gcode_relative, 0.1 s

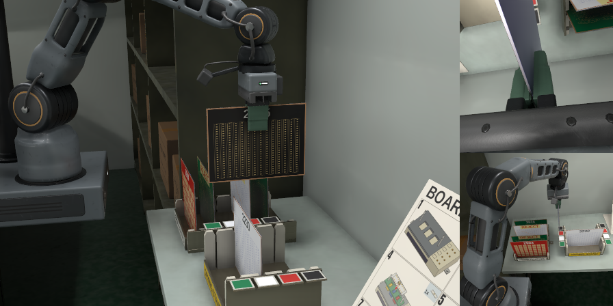R 493 -239 290, 0 0 -100, -4 100 0, 1. Base. Camera 260 -1290 531, 16 95 -27, 99 -17 -1

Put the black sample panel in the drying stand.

G91 G1 X3.2 Y-13.3 Z-0.1 A0.1 B0.1 C-10.5 S0.3
